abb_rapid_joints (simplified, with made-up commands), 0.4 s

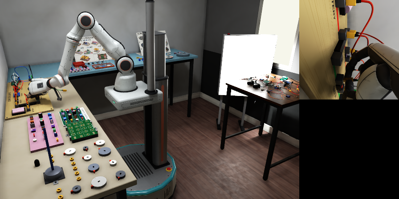R joints 13 31 126 53 -59 -60, 624 -292 894, 11 -83 -55, 99 3 15, 0, tips 23 54 154, 33 76 157, 9 64 89, -15 62 79, -31 60 72. Torso joints 529. Base. Camera 621 1492 1516, -41 -82 -39, -89 45 -2
MoveAbsJ [13.5,31.2,125.8,53.2,-58.6,-60.1], v10, fine, tool0;
g_MoveTo 0.0;
Set_thumb [22.8,53.9,154.0];
Set_index [32.7,76.3,157.2];
Set_middle [9.0,64.2,88.8];
Set_ring [-14.8,61.5,78.8];
Set_little [-31.4,59.8,71.6];
Set_torso [528.6];
Set_base [0.0,0.0,0.0];

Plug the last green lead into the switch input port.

MoveAbsJ [13.4,31.6,125.8,53.2,-58.9,-59.9], v10, fine, tool0;
Set_thumb [26.7,71.0,145.3];
Set_index [30.0,59.5,146.6];
Set_middle [9.0,64.1,88.9];
Set_ring [-14.7,61.5,78.8];
Set_little [-30.8,59.8,71.6];
